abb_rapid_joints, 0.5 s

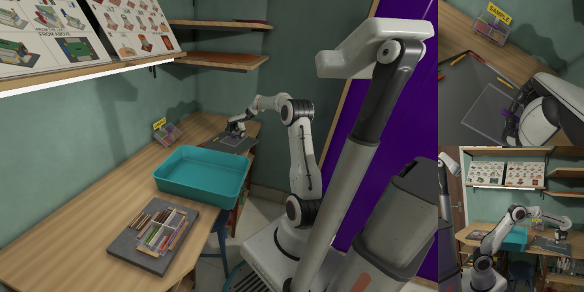R joints 28 31 78 20 59 -81, 723 -216 37, -1 1 -100, 94 34 0, 0, tips 24 53 154, 26 81 157, 9 64 89, -14 61 79, -31 60 72. Torso joints 316. Base. Camera -177 585 652, 69 -52 -49, -58 -81 4
MoveAbsJ [27.6,30.5,77.9,19.7,59.4,-81.0], vmax, fine, tool0;
g_MoveTo 0.0;
Set_thumb [24.4,53.0,154.2];
Set_index [25.7,80.6,156.5];
Set_middle [9.3,63.8,89.3];
Set_ring [-14.2,61.1,79.3];
Set_little [-31.1,59.6,71.9];
Set_torso [316.2];
Set_base [0.0,0.0,0.0];

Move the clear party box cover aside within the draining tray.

MoveAbsJ [29.8,34.5,74.9,21.0,59.4,-83.6], vmax, fine, tool0;
Set_thumb [26.4,66.6,147.8];
Set_index [28.3,67.6,149.6];
Set_middle [9.4,63.9,89.3];
Set_ring [-14.4,61.6,79.0];
Set_little [-30.5,59.5,71.9];
Set_base [0.0,-0.1,0.0];
